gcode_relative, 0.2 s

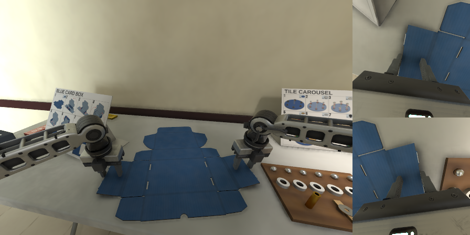R 502 -262 32, 17 -1 -99, 6 -100 2, 47. L 470 233 31, 17 2 -99, 6 -100 -1, 47. Base. Camera 132 -1 408, 91 -1 -42, -1 -100 0

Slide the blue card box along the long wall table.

T1 G91 G1 X-0.8 Y7.9 Z12.1 A-6.7 B-0.5 C0.0 S44.9
T2 G91 G1 X0.5 Y-8.6 Z12.2 A6.9 B0.6 C-0.1 S44.6
